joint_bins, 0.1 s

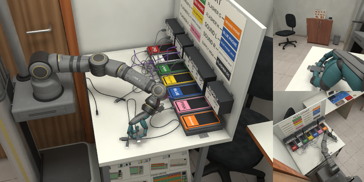R joints 3 91 -81 46 33 93 155, 420 -374 831, -10 -63 -77, -99 16 0, 5, tips 15 26 91, 16 50 92, 5 38 53. Torso joints 487. Base. Camera 254 -1139 1760, 16 74 -65, 97 -22 -1

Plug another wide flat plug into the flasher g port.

128 128 128 128 128 128 128 0 128 128 128 128 128 128 128 128 128 128 128 128 128
